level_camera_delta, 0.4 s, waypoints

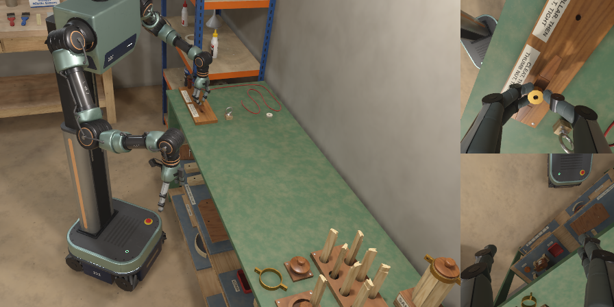R -117 1057 1067, 0 100 0, 35 0 94, 126, tips 0 -75 146, 12 74 147, -12 74 147. L -48 1173 1893, 0 100 0, 68 0 73, 15, tips 0 16 145, 12 -13 146, -12 -18 146. Base. Camera 1246, 6 62 78, 100 -9 0

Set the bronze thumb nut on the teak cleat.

R500500500500500500500t500500500i500500500m500500500 L502500501500607500486t500484493i500509497m500517493 B500500500
